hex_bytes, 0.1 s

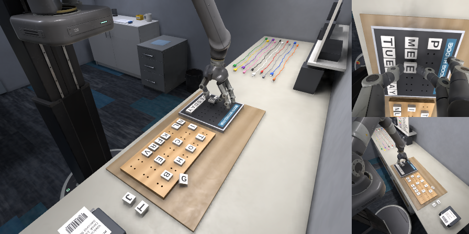R 177 523 846, -1 100 -1, 81 1 -58, 29, tips 0 -28 176, 30 99 175, 0 25 178, -30 95 176. Camera 1373, -1 60 80, 100 2 0

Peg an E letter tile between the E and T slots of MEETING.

805802804800800800E8A800800800800800800800800800800800800
